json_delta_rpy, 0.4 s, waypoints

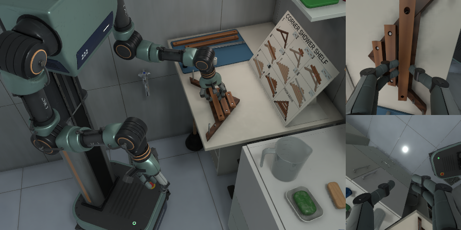R 398 -254 164, 24 -5 -97, -92 32 -25, 36, tips 0 -27 145, 12 26 147, -12 26 147. L 444 282 46, 18 14 -97, -86 -46 -23, 20, tips 0 20 146, 12 -17 146, -12 -16 146. Base. Camera 663 -711 1098, -26 60 -75, 94 34 -5

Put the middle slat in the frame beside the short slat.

{"right": {"position": {"x": -0.2, "y": 0.2, "z": 0.1}, "rotation": {"roll": 0.0, "pitch": -0.1, "yaw": 0.0}, "grip": 0.29, "thumb": {"thumb_x": 0.0, "thumb_y": -0.3, "thumb_z": 0.1}, "index": {"index_x": 0.0, "index_y": -0.2, "index_z": -0.4}, "middle": {"middle_x": 0.0, "middle_y": -0.2, "middle_z": -0.4}}, "left": {"position": {"x": -0.1, "y": 0.6, "z": -6.0}, "rotation": {"roll": 0.0, "pitch": -0.1, "yaw": 0.0}, "grip": 0.02, "thumb": {"thumb_x": 0.0, "thumb_y": -8.7, "thumb_z": -3.0}, "index": {"index_x": 0.0, "index_y": 5.8, "index_z": -2.0}, "middle": {"middle_x": 0.0, "middle_y": 7.5, "middle_z": -2.7}}}
